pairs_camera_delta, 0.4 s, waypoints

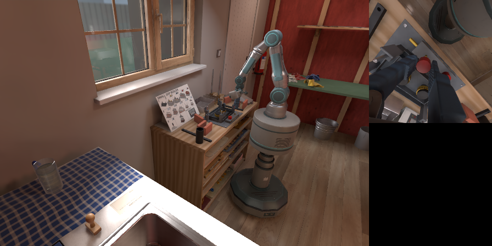R 457 -138 1751, -1 88 47, -11 47 -88, 30. Base. Camera 822, 1 -88 -48

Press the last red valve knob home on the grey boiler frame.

position x=-1 y=+34 z=+19 rotation rx=+0.2 ry=-0.1 rz=+0.2 grip=-30
